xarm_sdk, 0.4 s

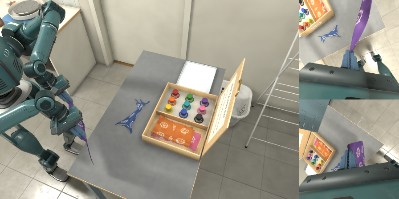R 618 -139 301, 42 -1 -91, -63 -73 -28, 2. L 470 -10 303, 31 11 -94, -62 -73 -29, 2. Base. Camera 1065 -430 1091, -26 55 -79, 93 37 -5
right.set_servo_cartesian([618.4, -139.4, 301.4, -162.8, -18.0, -46.4])
right.set_gripper_position(13)
left.set_servo_cartesian([469.6, -9.7, 302.9, -163.1, -9.3, -43.3])
left.set_gripper_position(13)
base.move(0.0, 0.0, 0.0)

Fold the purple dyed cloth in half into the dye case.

right.set_servo_cartesian([642.8, -102.3, 321.9, -169.8, -18.8, -29.2])
right.set_gripper_position(2)
left.set_servo_cartesian([465.5, -15.9, 323.3, -170.3, -10.1, -27.3])
left.set_gripper_position(0)
